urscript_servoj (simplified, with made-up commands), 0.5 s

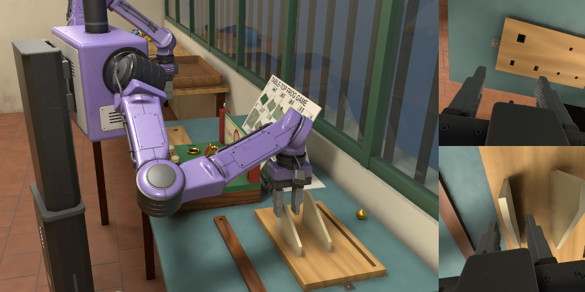R joints 151 128 32 120 -73 -129 -22, 341 -473 96, -1 0 -100, 97 -26 -1, 36. L joints 165 49 -6 123 -47 -61 31, 401 369 171, 0 0 -100, -20 -98 0, 69. Torso joints 787. Base. Camera -274 -1202 653, 46 80 -38, 86 -50 0
right: servoj([2.6285, 2.2262, 0.5572, 2.0869, -1.2818, -2.2520, -0.3883])
right: rq_move(158)
left: servoj([2.8873, 0.8602, -0.1046, 2.1409, -0.8175, -1.0578, 0.5468])
left: rq_move(68)
set_torso([0.787])
set_base([0.000, 0.000, 0.0000])

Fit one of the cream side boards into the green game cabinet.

right: servoj([2.6214, 2.2246, 0.5511, 2.0829, -1.2996, -2.2293, -0.4024])
right: rq_move(255)
left: servoj([2.8826, 0.8606, -0.1030, 2.1399, -0.8199, -1.0554, 0.5474])
set_torso([0.788])
